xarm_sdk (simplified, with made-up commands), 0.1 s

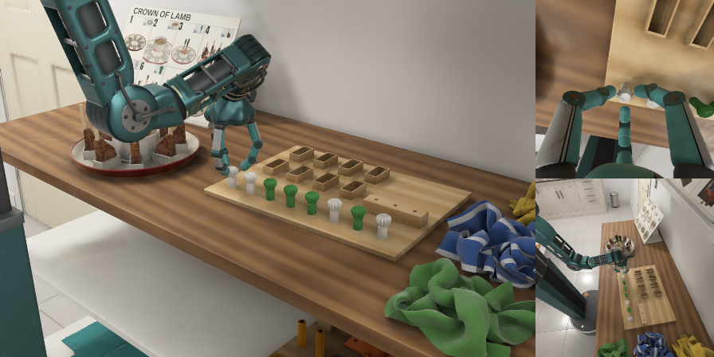R 447 25 922, 0 0 -100, -24 -97 0, 32, tips 0 -24 153, 21 12 152, -22 12 152. Base. Camera -402 -833 1415, 68 61 -40, 66 -75 -1
arm.set_servo_cartesian([447.2, 25.5, 921.9, -179.9, 0.0, -14.0])
arm.set_gripper_position(186)
arm.move_thumb(0.0, -23.7, 152.5)
arm.move_index(21.4, 12.4, 152.3)
arm.move_middle(-21.6, 12.5, 152.3)
base.move(0.0, 0.0, 0.0)

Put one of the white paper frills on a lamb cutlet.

arm.set_servo_cartesian([447.4, 25.4, 915.5, -179.6, -0.4, -14.0])
arm.set_gripper_position(141)
arm.move_thumb(0.0, -18.7, 152.5)
arm.move_index(17.4, 10.4, 152.3)
arm.move_middle(-17.6, 10.5, 152.3)
base.move(0.1, 0.0, 0.0)
